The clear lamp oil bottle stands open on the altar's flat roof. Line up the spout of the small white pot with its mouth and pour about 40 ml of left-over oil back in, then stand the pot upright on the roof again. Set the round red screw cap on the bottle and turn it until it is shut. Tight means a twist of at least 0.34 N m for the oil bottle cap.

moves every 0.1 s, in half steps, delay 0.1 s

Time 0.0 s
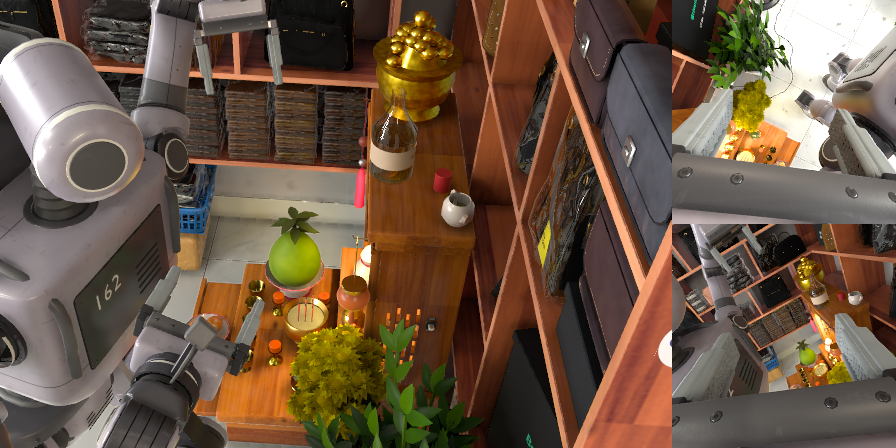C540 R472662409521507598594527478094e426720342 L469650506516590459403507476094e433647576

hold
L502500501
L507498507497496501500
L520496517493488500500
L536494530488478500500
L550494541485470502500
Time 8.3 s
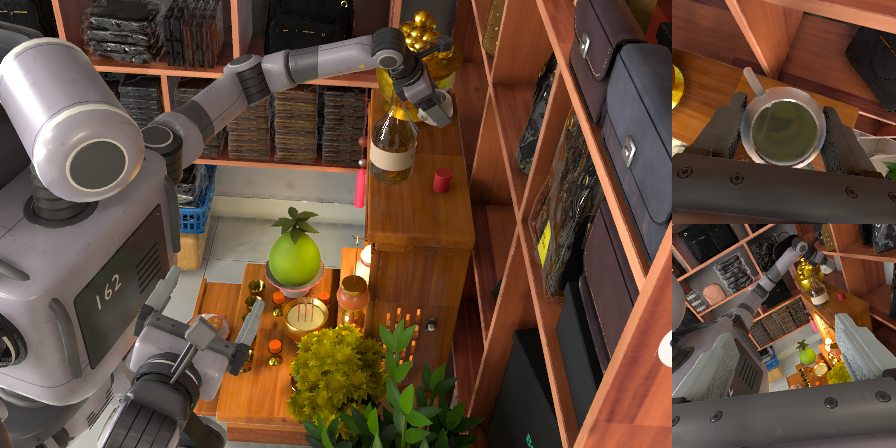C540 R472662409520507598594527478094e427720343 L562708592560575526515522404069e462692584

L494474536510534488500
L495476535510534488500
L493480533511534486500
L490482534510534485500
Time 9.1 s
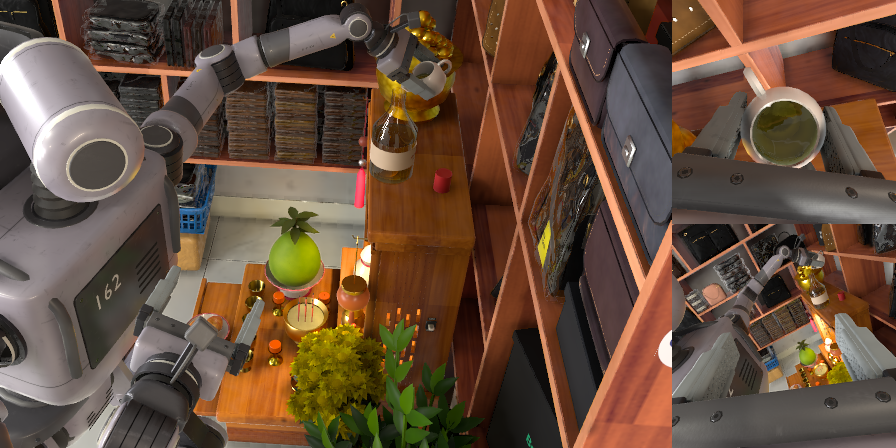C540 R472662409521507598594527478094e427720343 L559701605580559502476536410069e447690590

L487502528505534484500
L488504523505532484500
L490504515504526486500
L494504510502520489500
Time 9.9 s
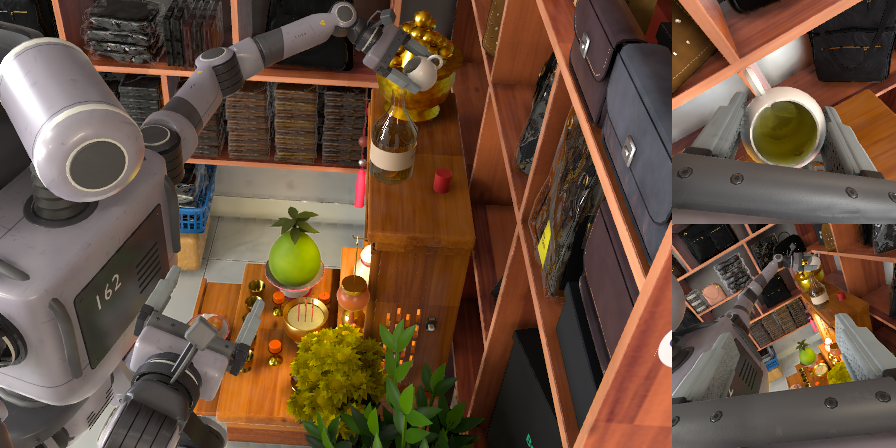C540 R472662409521507598594527478094e427720343 L555702613586544475454546424069e447692590

hold
hold
hold
hold
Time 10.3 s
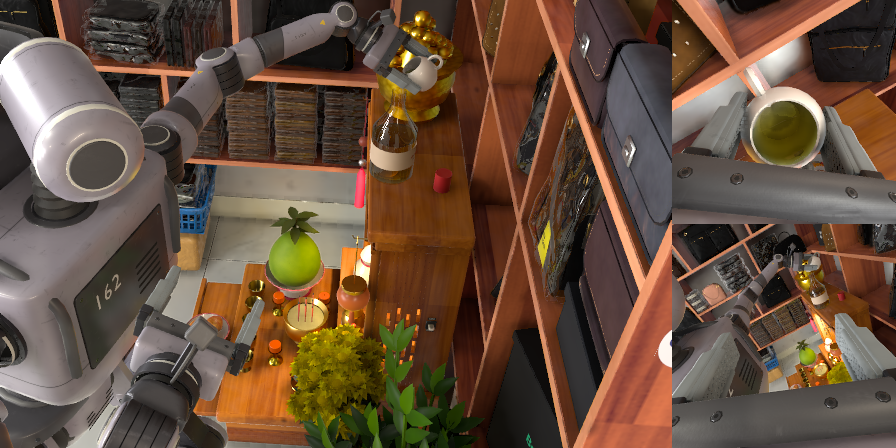C540 R472662409521507598594527478094e427720343 L555702613586544475454546424069e447692590

hold
hold
hold
L499496502499498494500
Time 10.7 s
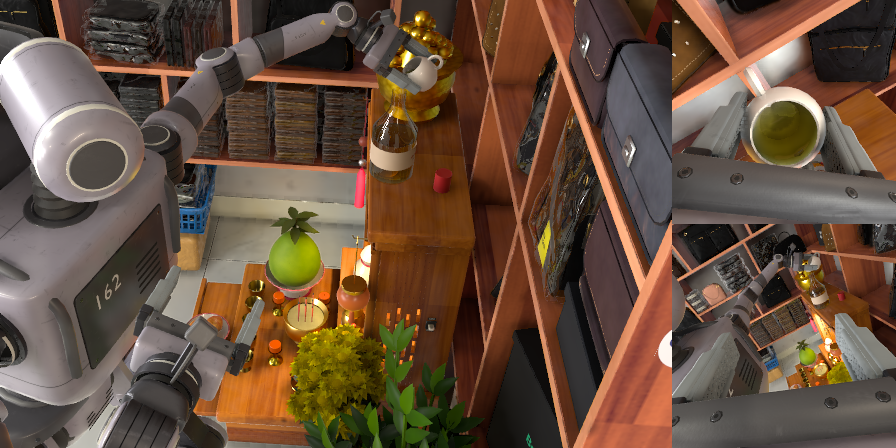C540 R472662409521507598594527478094e427720343 L556702613586544475454546424069e447692590

L498492503497498489500
L495492504496498483500
L494496501499500483500
L494500501500500481500
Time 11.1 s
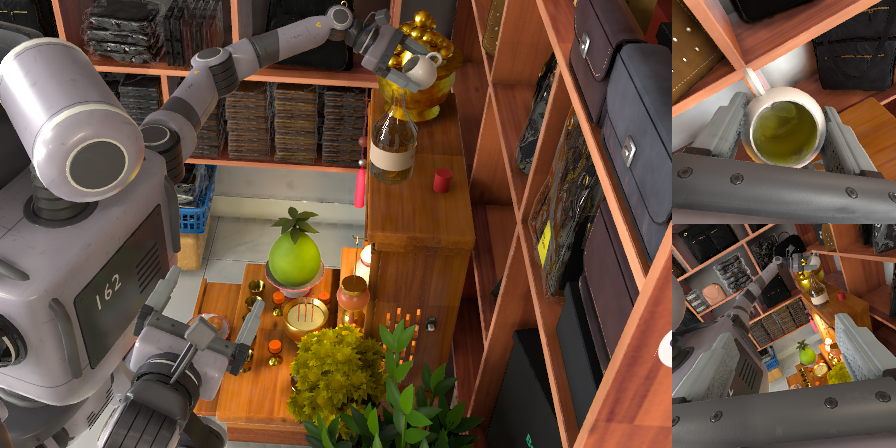C540 R472662409521507598594527478094e427720343 L555701613590537476459548422069e445693591

L494498501501500479500
L496498500502500482500
L496498500501500487500
L497498498499500490500
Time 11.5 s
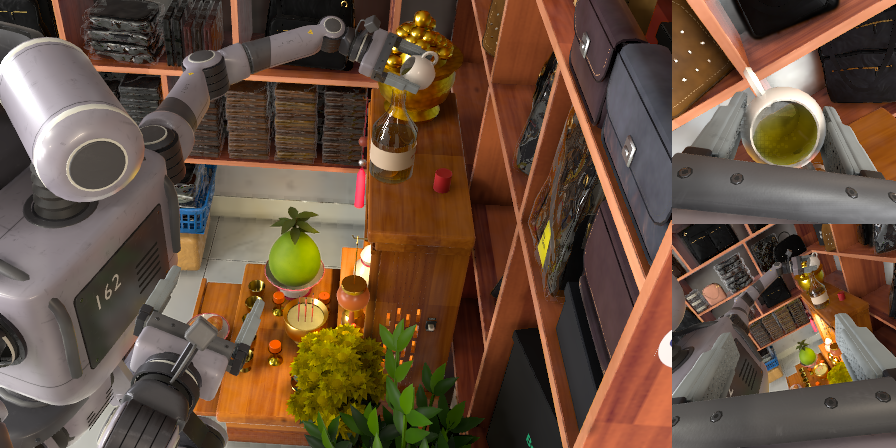C540 R472662409521507598594527478094e427720343 L554701613594525476466554423069e440695591

L498498499500500493500
L500496500500500496500
L500498500500500496500
L500498500500500496500
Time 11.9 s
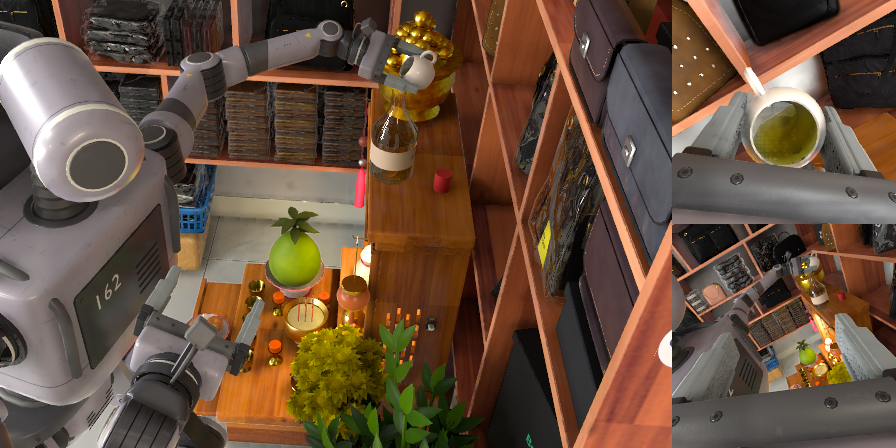C540 R472662409521507598594527478094e427720343 L554700613595520476469555423069e438696592

L500496500500500496500
L500498500500500496500
L498498499499500494500
L498498499499500494500
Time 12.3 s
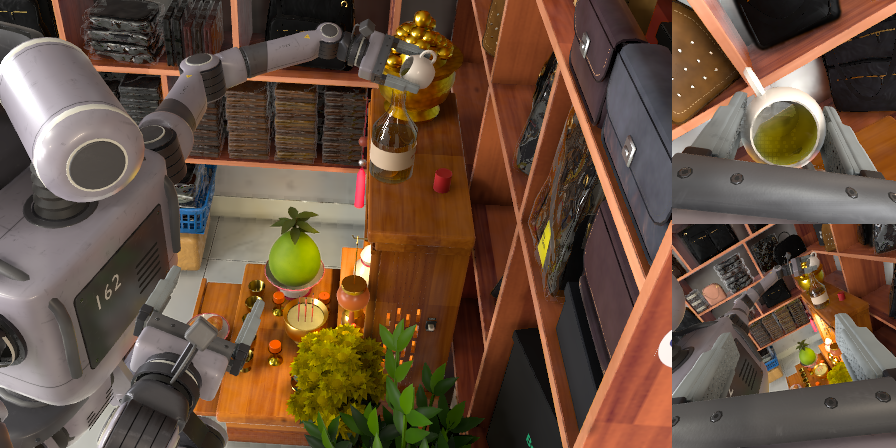C540 R472662409521507598594527478094e427720343 L554700613596517476471556423069e438697592

L500496500500500496500
L501498498501500494500
L501496498
L500498500500500496500
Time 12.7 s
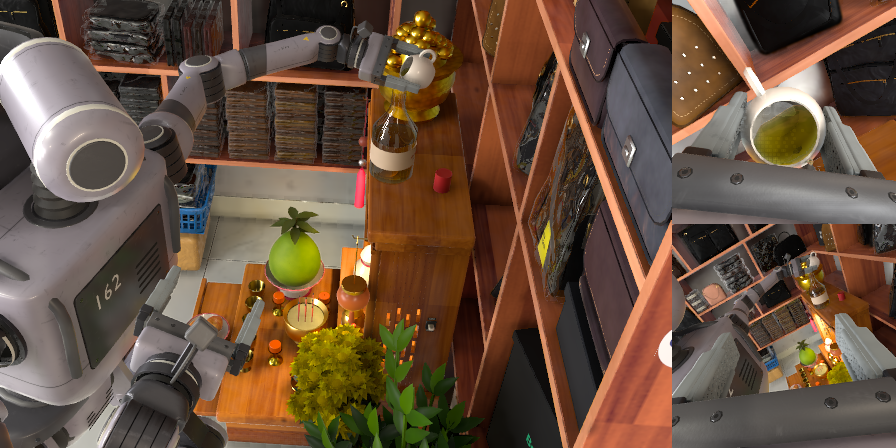C540 R472662409521507598594527478094e427720343 L554700613596513476473558423069e438698592

L500498500500500496500
L500498500500500493500
L500496500
L500498500500500496500
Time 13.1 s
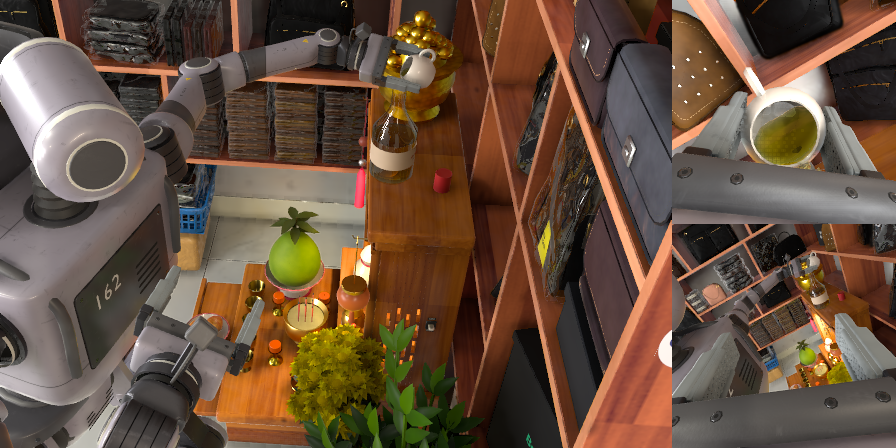C540 R472662409521507598594527478094e427720343 L554699613597510476475559423069e437699592

L500496500501500494500
L498496499500500493500
hold
L500498500500500496500
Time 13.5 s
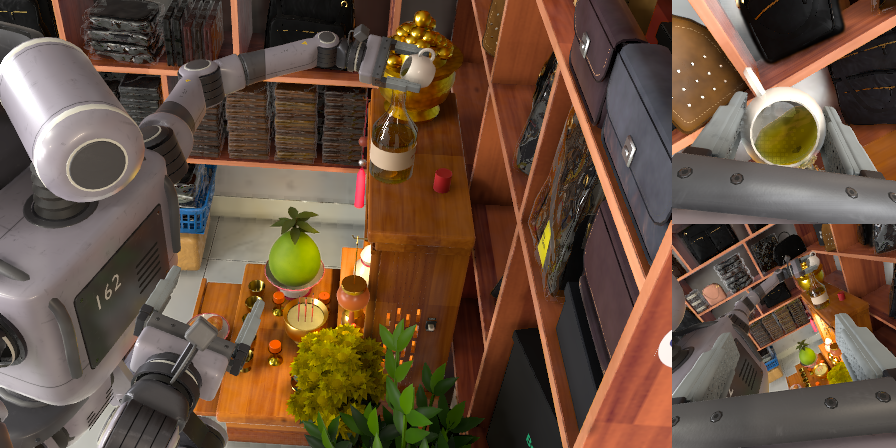C540 R472662409521507598594527478094e427720343 L554699613597506476477560423069e437700592

L500498500501500494500
L500498500500500493500
L500496500500500493500
L501496498501500494500
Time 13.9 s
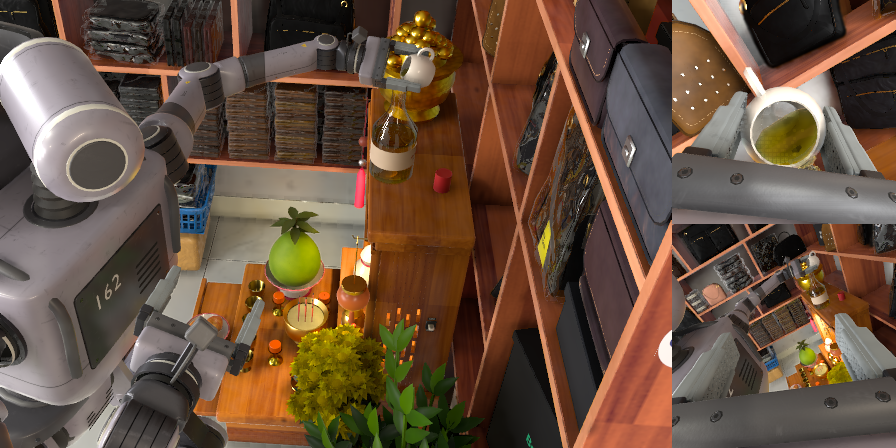C540 R472662409521507598594527478094e427720343 L554698613597503476480561423069e437701591

L500496500501500494500
L500498500499502494500
L500498500499500494500
L501496498500500493500
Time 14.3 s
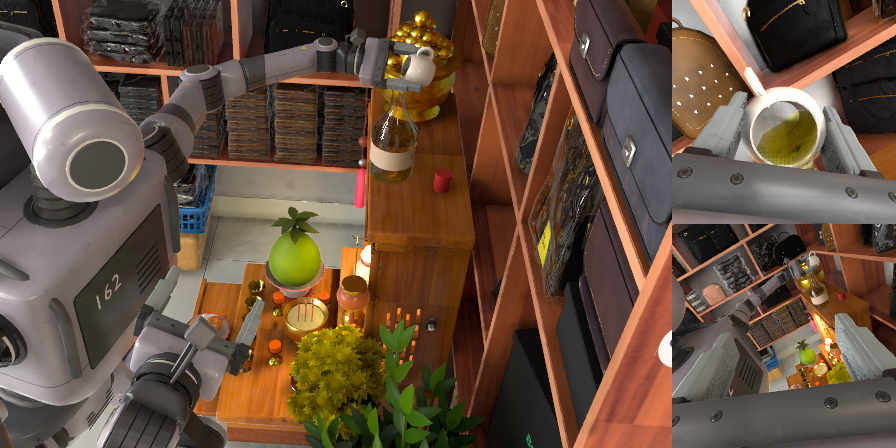C540 R472662409521507598594527478094e427720343 L554698614597498476482561423069e437703591

L499496497501500494500
L500496500501500494500
L500498500501500494500
L500496500500500493500
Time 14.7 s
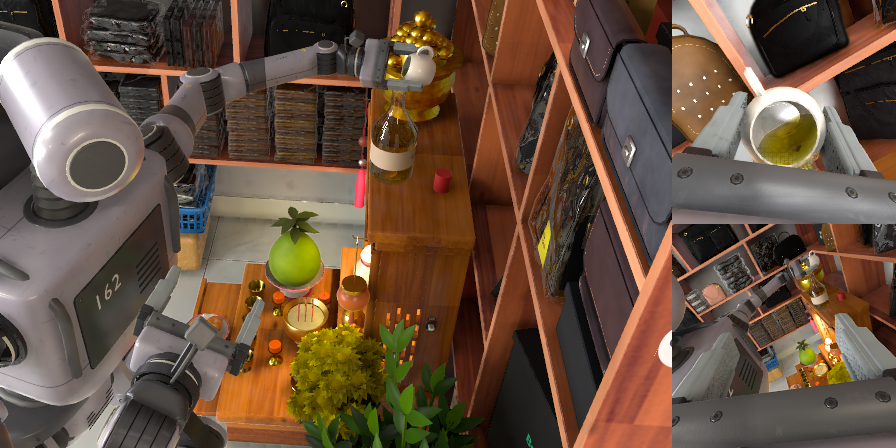C540 R472662409521507598594527478094e427720343 L554697613597494476485563424069e437704591

L498496499500500493500
L498496499500500493500
hold
L500496500500500493500
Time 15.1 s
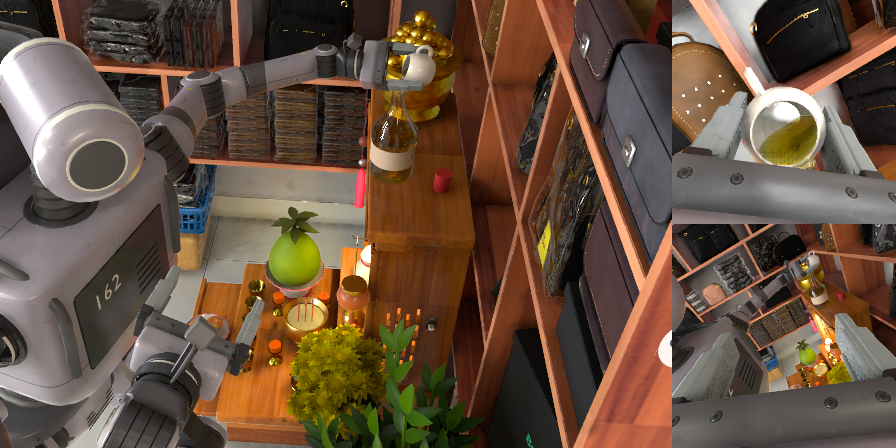C540 R472662409521507598594527478094e427720343 L554696613597489476488563424069e437706591

L500496500500500493500
L500496500500500493500
L499496497501502494500
L498496499500502493500e505516496
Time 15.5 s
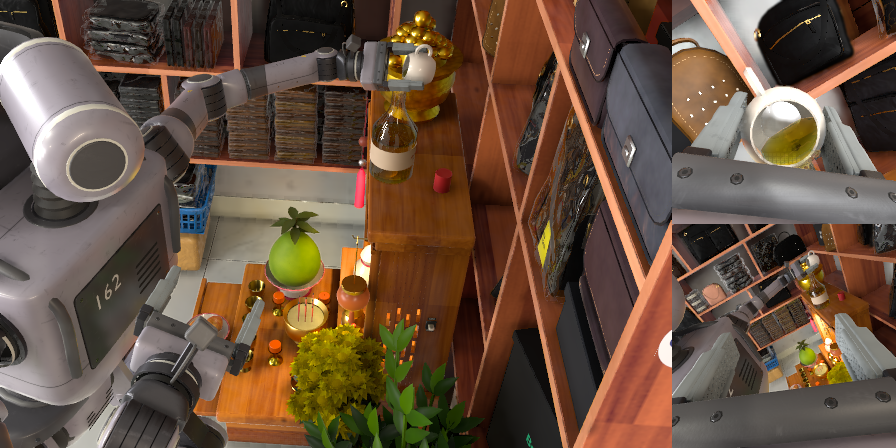C540 R472662409521507598594527478094e427720343 L554696613596485476491564424069e438707590

L498496499500500493500
L500496500501500491500
L498496499501500491500
L498496499501500491500
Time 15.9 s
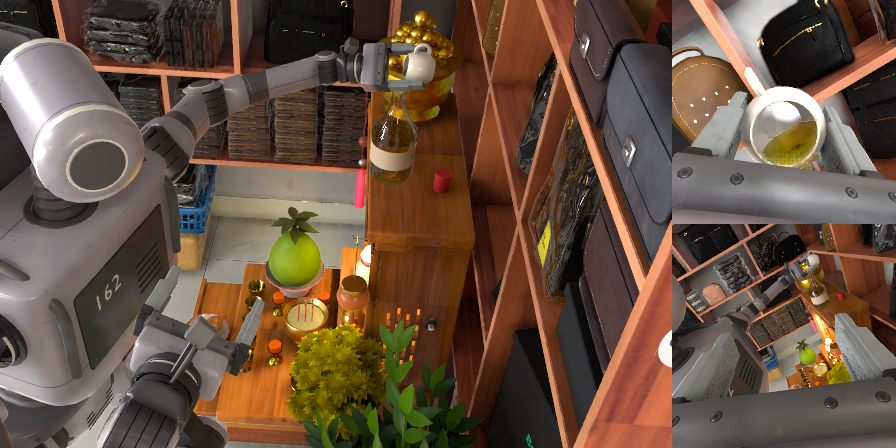C540 R472662409521507598594527478094e427720342 L553695613595479476495565424069e439710590

L498496499500500493500
L498496499500500493500
L497498501501500494500
L498498499500500496500
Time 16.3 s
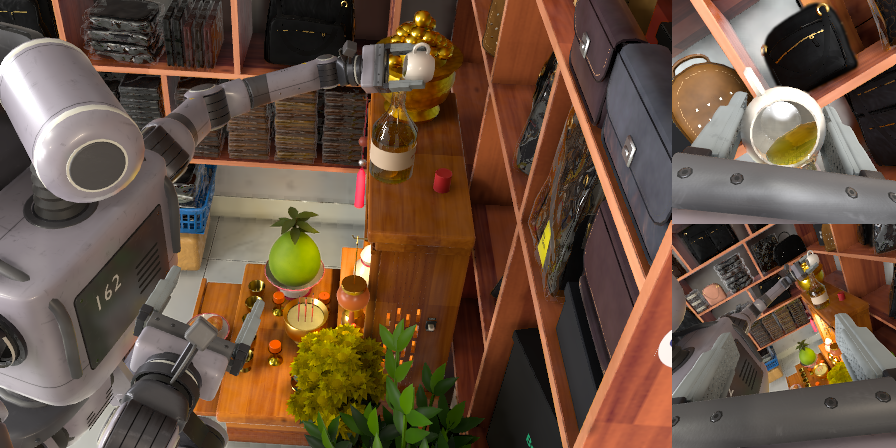C540 R472662409521507598594527478094e427720343 L553694613594474476498565424069e439712589

L500498500499500497500
hold
L500498500
hold
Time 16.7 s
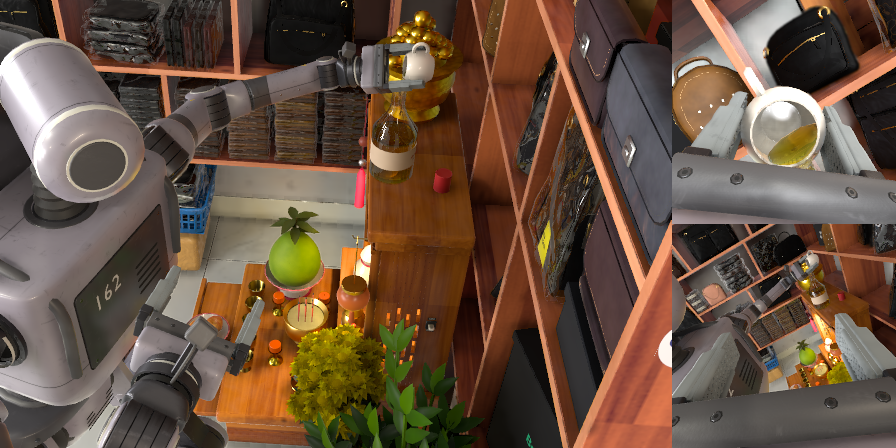C540 R472662409521507598594527478094e427720343 L553694613593473476499565424069e440713589

hold
hold
hold
hold
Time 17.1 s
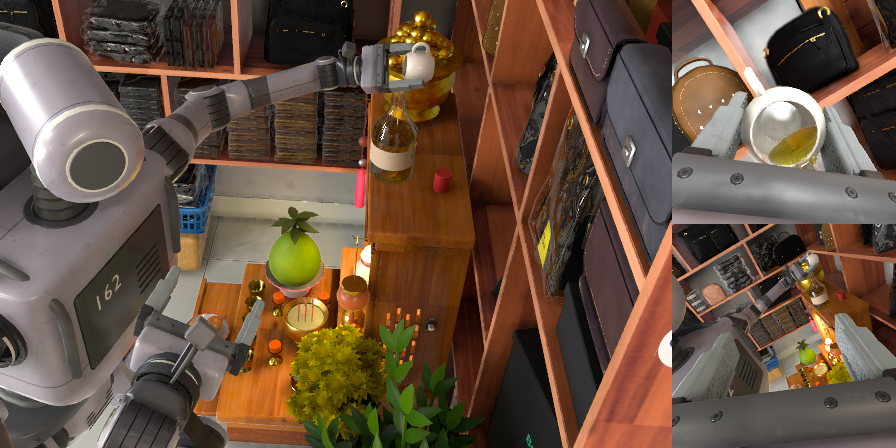C540 R472662409521507598594527478094e427720343 L553694613593473476499565424069e440713589

L500500500501500503500
L500502500501500506500
L503504499500500512500
L503506502500500519500
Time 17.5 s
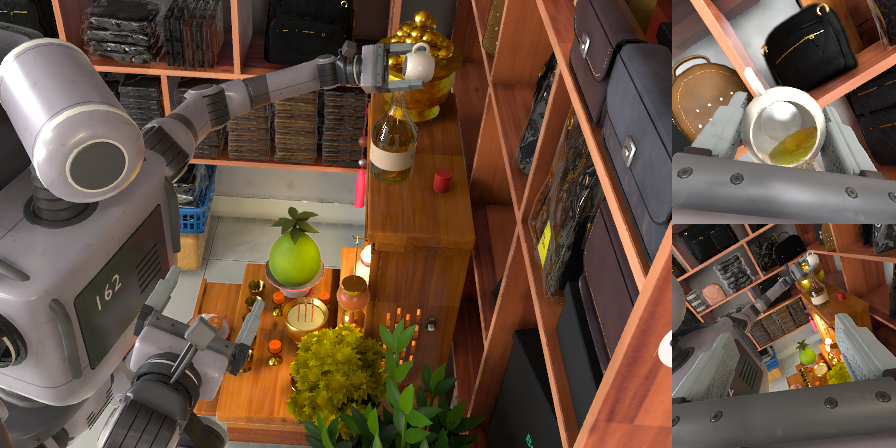C540 R472662409521507598594527478094e427720343 L553695613594475476497565424069e439712589

L503508502499500528500
L502510501499500532500
L500510500498498534500
L501510503498498537500
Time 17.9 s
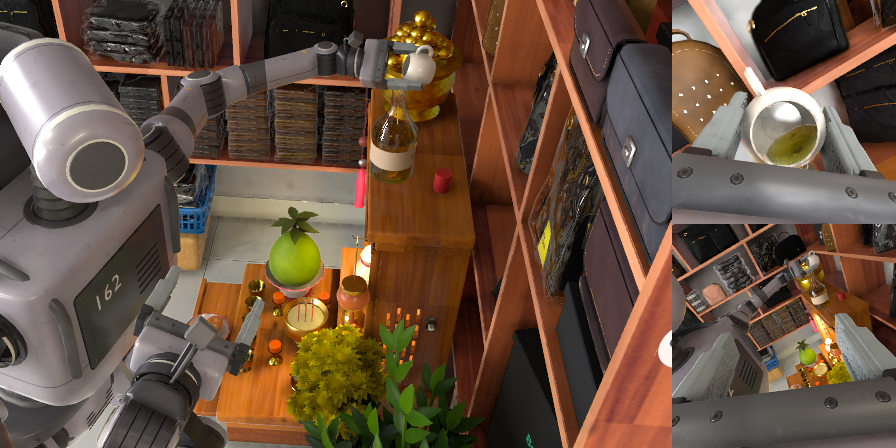C540 R472662409521507598594527478094e427720343 L554697613597495476484563424069e438705591

L502506501498500537500
L506504499498500537500
L507504500498498537500
L509504496498496537500
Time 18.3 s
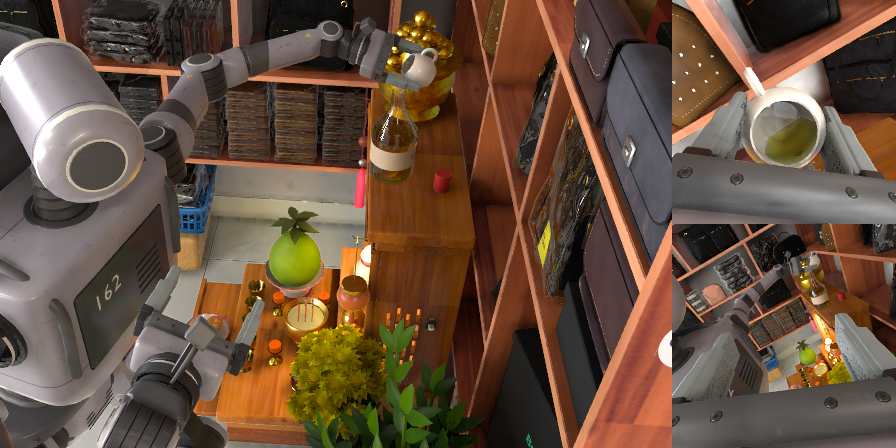C540 R472662409521507598594527478094e427720343 L555699613595521476468556423069e439697592

L511500490496486533500
L513494480495476527500
L514490471495470523500
L512492465496470521500e504490500
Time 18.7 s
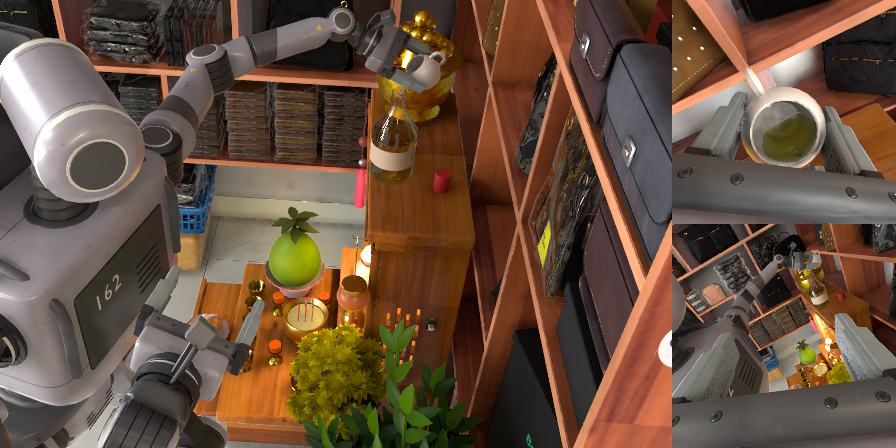C540 R472662409521507598594527478094e427720343 L557699610590541485466546418069e442691591

L513498464495470523500e517492496
L512502462493470522500
L511512460491470522500
L511514460490468520500
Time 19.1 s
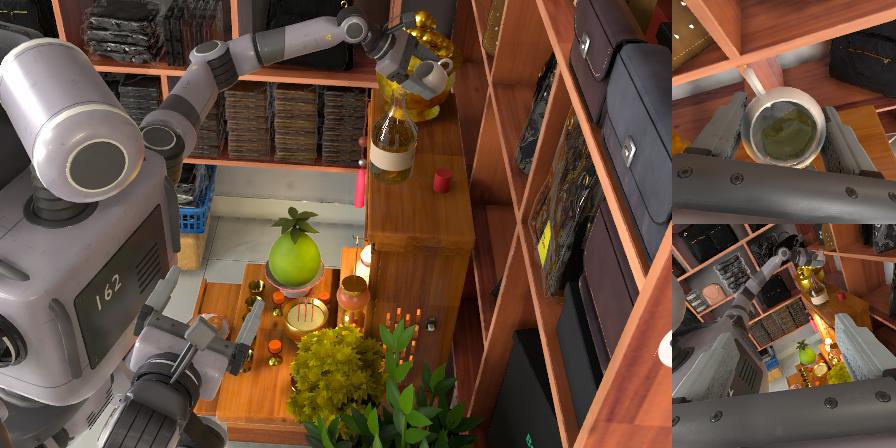C540 R472662409521507598594527478094e427720343 L560699602583556502477538410069e444689590

L511522460490470520500
L511528460487470520500
L509534459486470519500
L509538459486468519500
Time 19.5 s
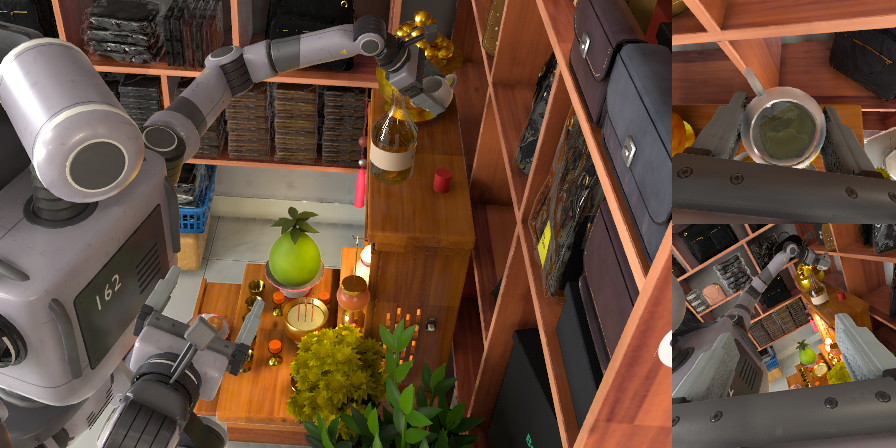C540 R472662409521507598594527478094e427720343 L562704594572568514492527404069e452690588

L508542460487468518500
L509548459485470517500
L508556460483470515500
L507562462483470515500
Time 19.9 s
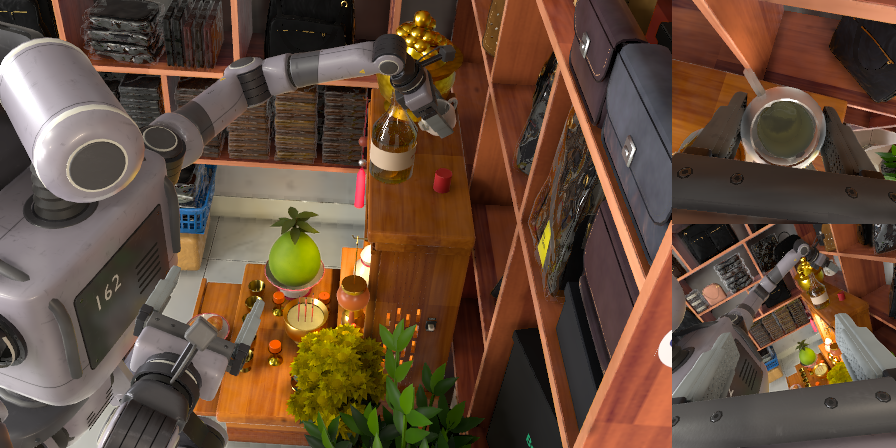C540 R472662409521507598594527478094e427720342 L564714585559578520511517402069e462693584

L509568463483468513500
L513576464483468513500
L521584471484470511500
L527592477485470509500
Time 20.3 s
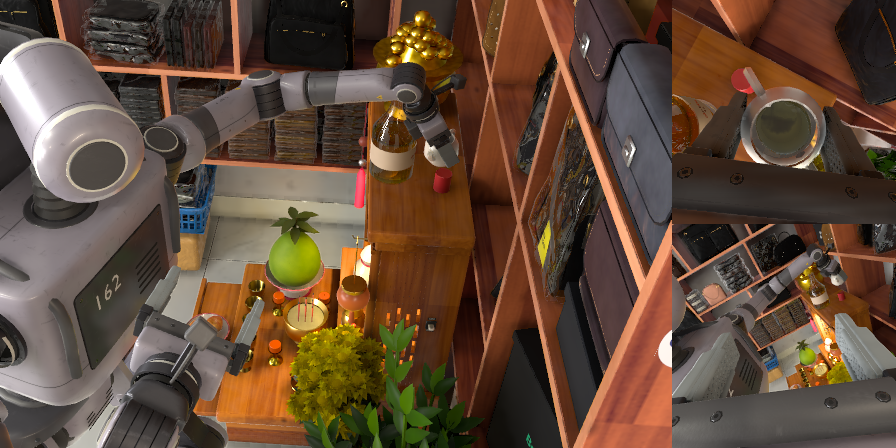C540 R472662409521507598594527478094e427720342 L566727579547586522529508405069e471697579

L528598485487472506500
L527598491491476504500
L523592498496480500500
L516582501498486499500
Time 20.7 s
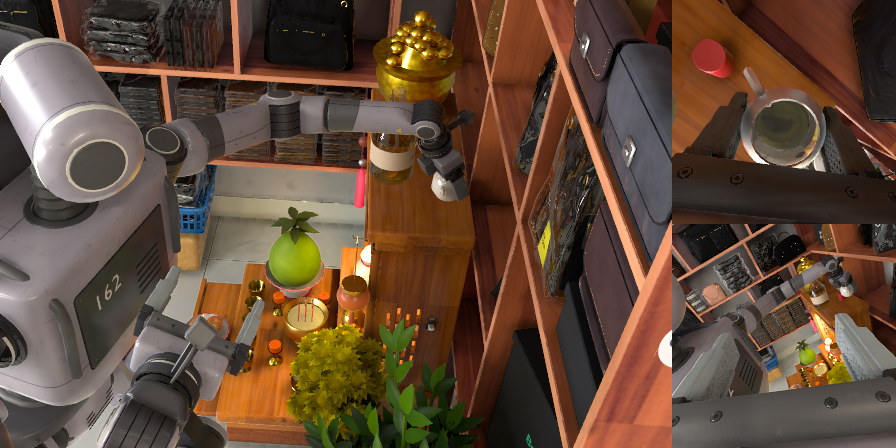C540 R472662409521507598594527478094e427720342 L572749575537590522549501413069e479704572

L511566502500492500500
L507548500
L504532498
L500522500501500498525
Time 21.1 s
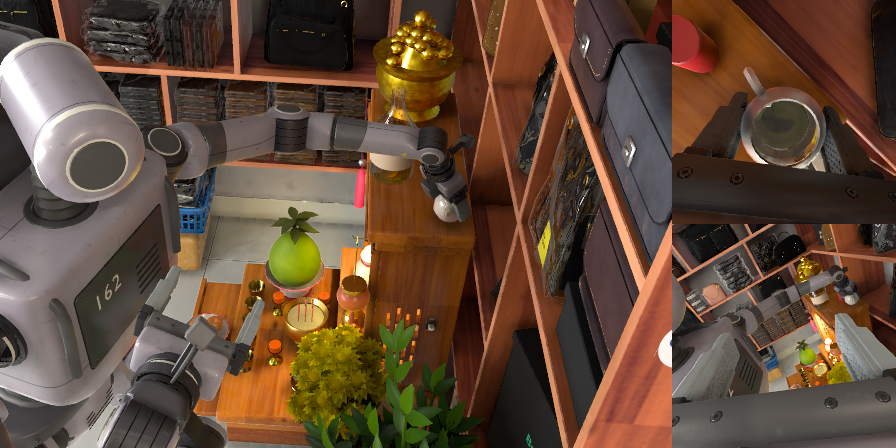C540 R472662409521507598594527478094e427720342 L574761575536590523553501415069e482709567

L500512500
hold
hold
hold
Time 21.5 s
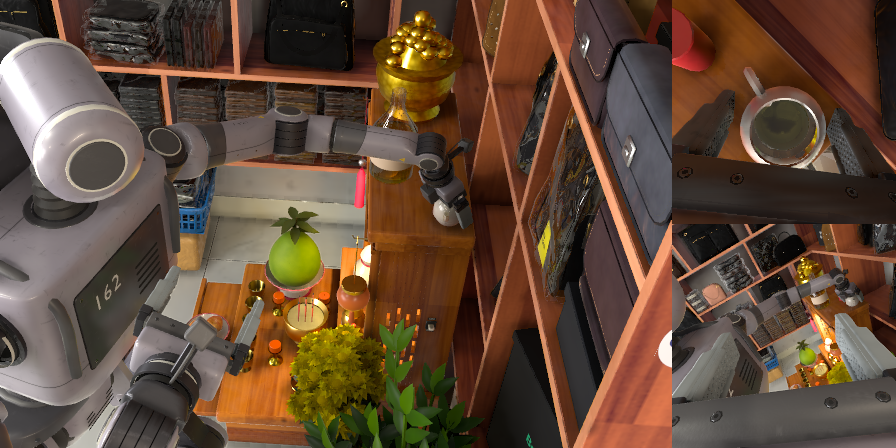C540 R472662409521507598594527478094e427720342 L574764575537590524554500416094e482710567

hold
hold
hold
hold
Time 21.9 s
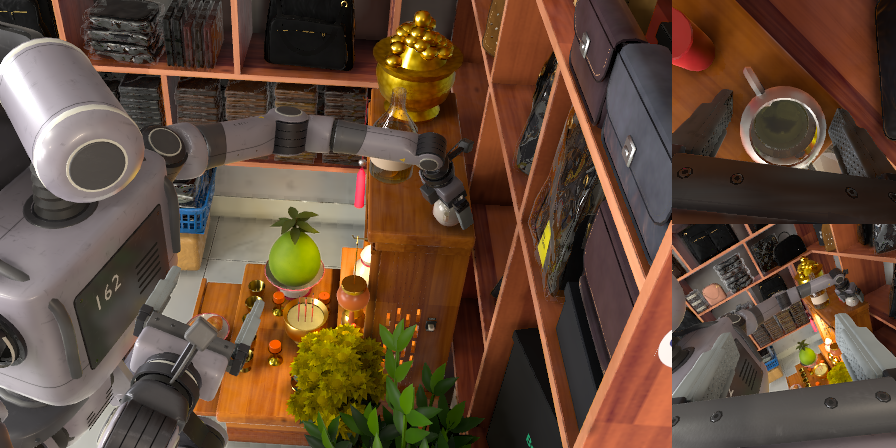C540 R472662409521507598594527478094e427720343 L574765575537590524554501416094e482710567

L498492499
L498480499500498500500
L497462498
L496446500500498500500
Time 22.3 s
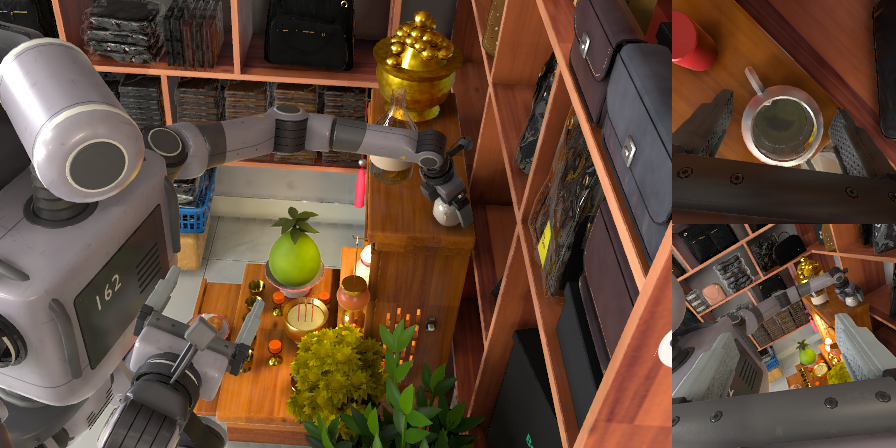C540 R472662409521507598594527478094e427720343 L574762575536590524554501416094e482709568

L494430510501490498500
L491424522505482496500
L492438535509474494500
L490460546510468492500e499480506
